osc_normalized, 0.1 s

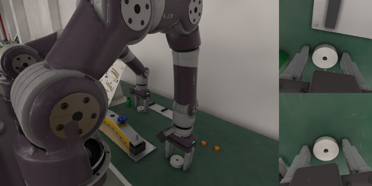R 418 -181 16, 0 0 -100, 0 -100 0, 68. L 601 213 16, 0 -1 -100, -1 -100 1, 68. Base. Camera 8 -414 453, 63 69 -37, 74 -67 2

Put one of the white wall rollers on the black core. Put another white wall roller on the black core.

[0.001, -0.004, 0.000, 0.010, -0.006, 0.000, 0.41, -0.002, 0.000, -0.001, 0.000, 0.000, 0.000, 0.41, 0.000, 0.000, 0.000]
